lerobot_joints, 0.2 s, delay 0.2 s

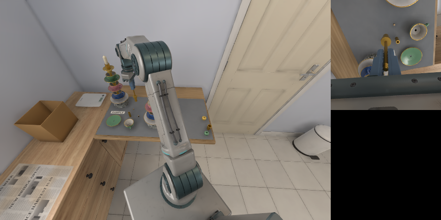R joints 8 32 6 78 -3 70 -49, 635 -36 1084, 0 1 -100, -74 67 1, 7. Torso joints 543. Base. Head -31 48. Camera -8 109 1554, 58 -35 -74, -52 -86 0
{"j1.pos": 7.7, "j2.pos": 32.4, "j3.pos": 6.0, "j4.pos": 78.2, "j5.pos": -3.0, "j6.pos": 69.6, "j7.pos": -49.3, "grip.pos": 6, "t1.pos": 543.3, "forward.pos": 0.0, "left.pos": 0.0, "turn_left.pos": 0.0, "pan.pos": -31.0, "tilt.pos": 47.6}

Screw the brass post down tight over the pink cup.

{"j1.pos": 14.2, "j2.pos": 25.4, "j3.pos": 12.1, "j4.pos": 81.6, "j5.pos": -4.6, "j6.pos": 73.5, "j7.pos": -77.6, "grip.pos": 0, "t1.pos": 543.3, "forward.pos": 0.0, "left.pos": 0.0, "turn_left.pos": 0.0, "pan.pos": -30.9, "tilt.pos": 47.6}
